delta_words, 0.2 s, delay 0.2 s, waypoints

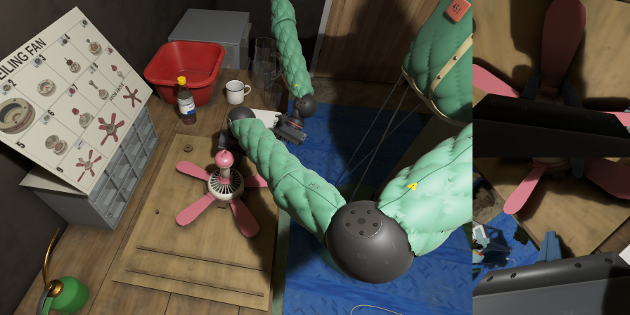R 142 765 637, -48 70 -53, -74 0 67, 0. L -26 749 599, -17 99 3, 97 17 -18, 41. Camera 792, -1 77 64, 100 1 0

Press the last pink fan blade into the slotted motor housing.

R down 13 away 1 tipaway 1 tipright 1 L left 2 near 12 close 10
